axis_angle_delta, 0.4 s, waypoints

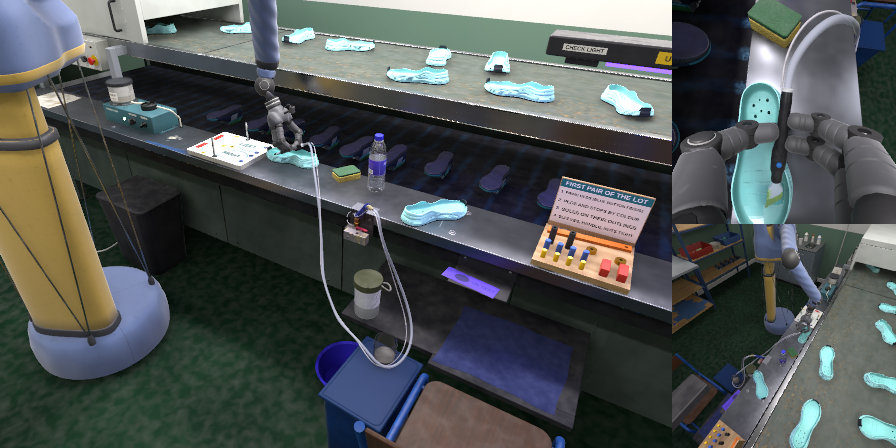R 256 -860 823, -26 -43 -87, -87 48 2, 6, tips 0 -17 158, 15 13 159, -15 12 159. Base. Camera -1387 -1118 1562, 83 4 -55, 6 -100 1

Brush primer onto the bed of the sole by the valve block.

position: 0.6 0.2 0.0; rotation: 0.04 0.67 0.74 2.7; gripper: 0.0; thumb: 0.0 1.7 -1.1; index: 0.0 -1.5 -0.9; middle: 0.0 -1.4 -0.7
base: 0.0 0.0 0.0
